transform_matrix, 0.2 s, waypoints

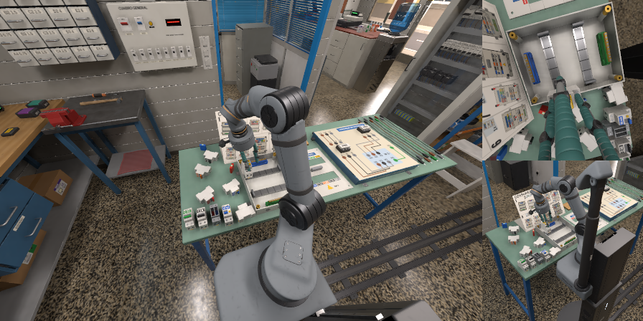R 510 -59 141, -1 -25 -97, -89 -43 13, 53. Base. Camera 16 145 734, 65 -21 -73, -30 -95 0
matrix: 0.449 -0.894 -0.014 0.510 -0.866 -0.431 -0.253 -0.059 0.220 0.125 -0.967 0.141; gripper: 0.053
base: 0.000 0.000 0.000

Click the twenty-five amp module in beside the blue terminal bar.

matrix: 0.455 -0.891 -0.006 0.514 -0.860 -0.437 -0.263 -0.120 0.232 0.125 -0.965 0.138; gripper: 0.040
